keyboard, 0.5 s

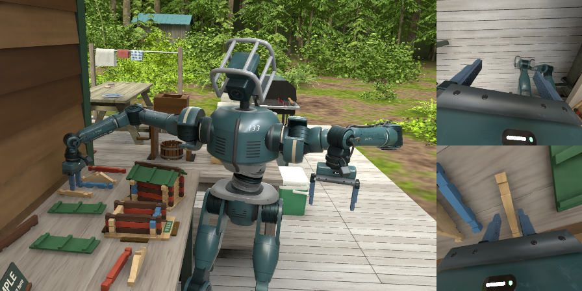R -612 673 1547, 0 100 0, -17 0 -99, 37. L 364 484 1048, 0 100 0, -96 0 28, 110. Base. Camera 722, 1 29 96, 100 -4 0

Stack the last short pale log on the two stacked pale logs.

R> a5 f26 s2
